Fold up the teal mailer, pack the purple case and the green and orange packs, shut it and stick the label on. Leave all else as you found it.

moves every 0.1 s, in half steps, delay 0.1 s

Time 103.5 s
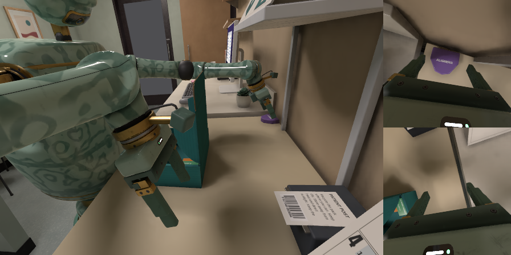C525 R488564312534594494482500402090e426514257 L582583446543590498496500400101e491530476

L516532499
L511522498
hold
hold
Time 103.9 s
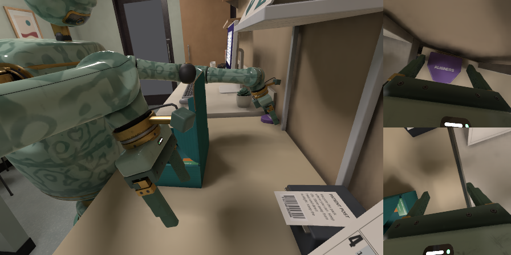C525 R488564312534594494482500402090e426514257 L585589447544590498495500400101e492533469

L499498502
L499500502500500500460
L500500500500500500460
L498498499500500500460
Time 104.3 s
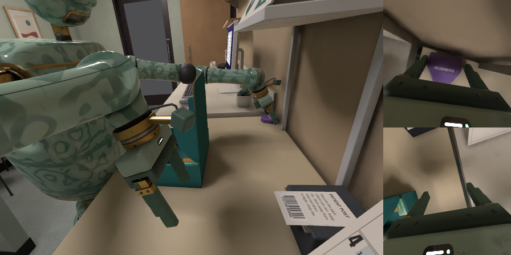C525 R488564312534594494482500402090e426514257 L585590447544590498495500400079e492533469

L498498499500500500490
L499498502500500500490
L497494500500500500490
L492484501
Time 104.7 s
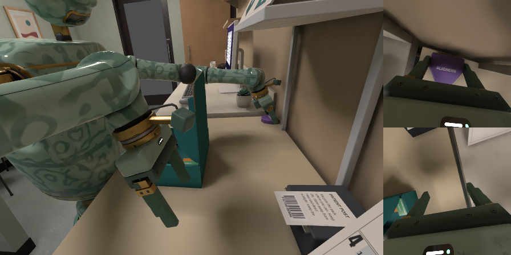C525 R488564312534594494482500402090e426514257 L585590446544590498495500400078e492533469

L477458500
L458438498
L432442494499502502500e475476579
L410458487499504504500
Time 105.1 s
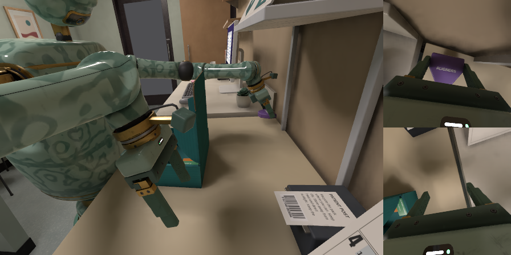C525 R488564312534594494482500402090e426514257 L580581446545589498495500400078e491531477

L393474482499506504500
L389482478501506506500
L384486477501506506500
L385486476501504506500
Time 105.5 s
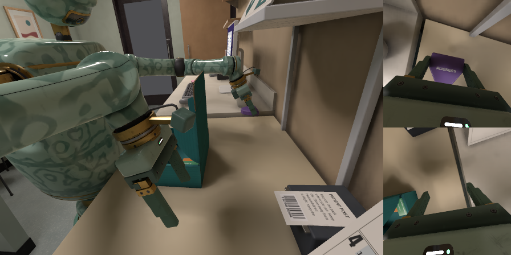C525 R488564312534594494482500402090e426514257 L558575442543590497491501400078e483528493

L385486476501504506500
L384486477501506506500
L383484476501506506500
L383484476501506506500
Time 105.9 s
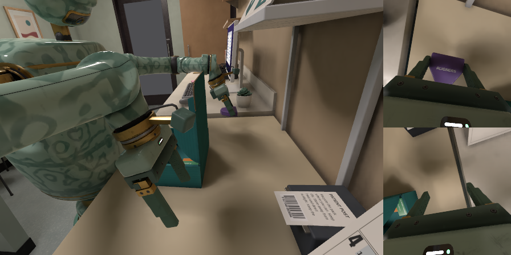C525 R488564311534594494482500402090e426514257 L535572438541591496488501401078e477526502

L385484476501506506500
L385486476501506506500
L389486474499504504500
L393488466501504506500
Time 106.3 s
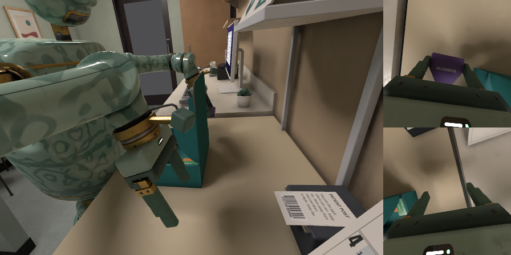C525 R488564312534594494482500402090e426514257 L514569433539592494484501401078e474522506

L403490449502504511500
L414492432502502517500
L426496416502502514500
L439500406501500506500
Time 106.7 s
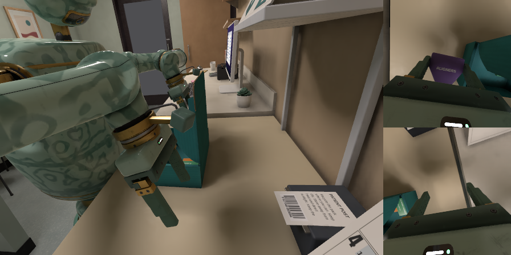C525 R488564312534594494482500402090e426514257 L492567421532595494482500402078e481517499

L458502400499500494500
L475502398497500488500
L485504398497502490500
L490504404
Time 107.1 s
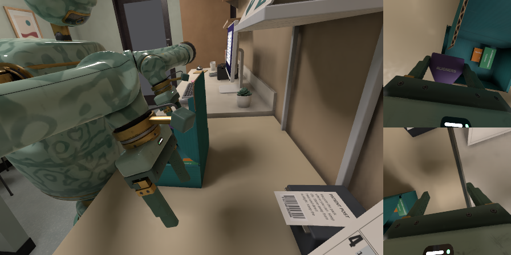C525 R488564311534594494482500402090e426514257 L485567401536593494483501402078e493511473

L493502437498500499500
L496500472
hold
hold
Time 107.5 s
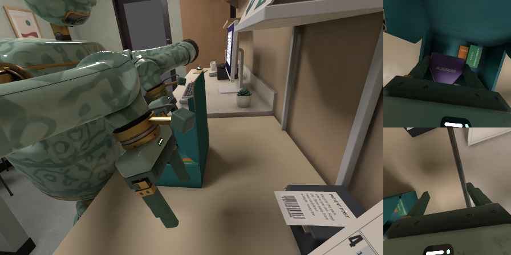C525 R488564311534594494482500402090e426514257 L483568390537593494482501402078e495509458

hold
hold
L500522500500502500500e501528498
L501544498e502548497
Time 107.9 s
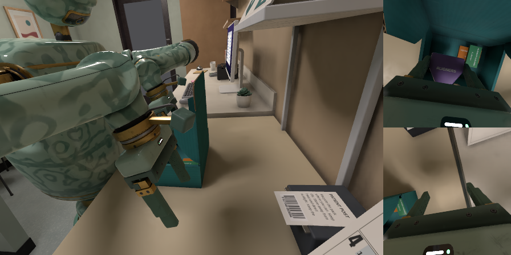C525 R488564311534594494482500402090e426514257 L484568390537593493482500402078e495509458

L500558500e501554496
L498558499e500552497
L497558500
L497554500
